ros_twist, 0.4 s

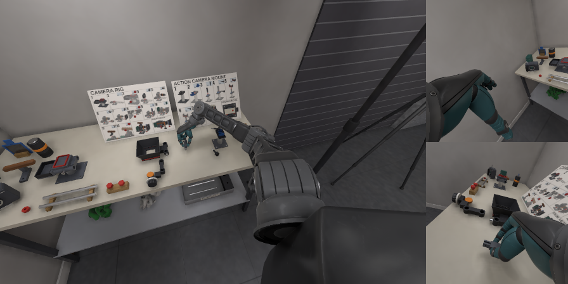R 366 -695 897, -3 31 -95, 99 11 1, 3, tips 15 32 124, 17 57 126, 6 44 68, -10 40 60. L 632 81 1276, 13 -15 -98, -99 5 -14, 96, tips 15 12 123, 21 -106 124, 4 -106 125, -13 -107 122. Base. Head -86 46. Camera 166 -80 1570, 5 -69 -72, -100 -7 0

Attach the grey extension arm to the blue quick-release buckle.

right_twist: {linear: {x: -0.131, y: -0.042, z: 0.181}, angular: {x: -1.02, y: -0.24, z: 0.12}}
right_gripper: {position: 0.000}
right_thumb: {thumb_x: 0.002, thumb_y: 0.000, thumb_z: 0.001}
right_index: {index_x: 0.000, index_y: 0.000, index_z: 0.000}
right_middle: {middle_x: 0.000, middle_y: 0.000, middle_z: -0.011}
right_ring: {ring_x: 0.000, ring_y: 0.005, ring_z: -0.008}
left_twist: {linear: {x: 0.000, y: 0.000, z: 0.000}, angular: {x: 0.00, y: 0.00, z: 0.00}}
left_gripper: {position: 0.096}
left_thumb: {thumb_x: 0.000, thumb_y: 0.000, thumb_z: 0.000}
left_index: {index_x: 0.000, index_y: 0.000, index_z: 0.000}
left_middle: {middle_x: 0.000, middle_y: 0.000, middle_z: 0.000}
left_ring: {ring_x: 0.000, ring_y: 0.000, ring_z: 0.000}
cmd_vel: {linear: {x: 0.000, y: 0.000}, angular: {z: 0.000}}
head: {pan: 0.00, tilt: 0.00}
